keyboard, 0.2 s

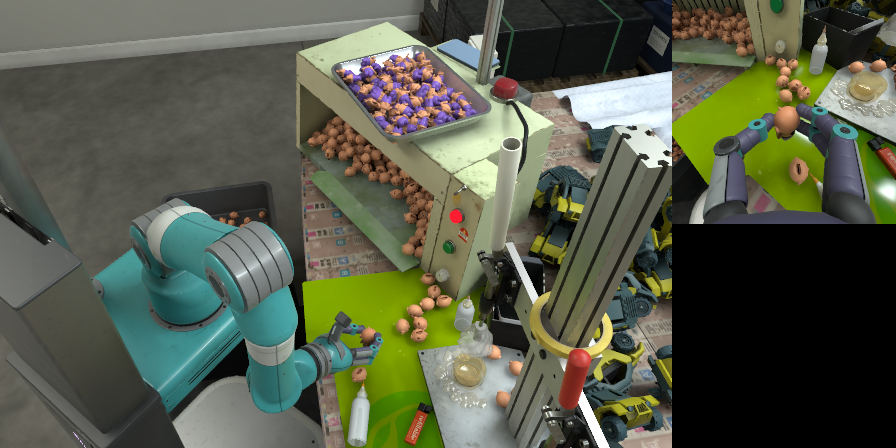R 30 866 581, 64 42 64, 70 0 -71, 18, tips 0 -15 122, 10 18 123, -10 17 123. Camera 1710, -2 71 71, 100 3 0

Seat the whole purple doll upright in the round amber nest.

> d26 r1 s12 e7 x15 thumb 0 1 0 index 0 -1 0
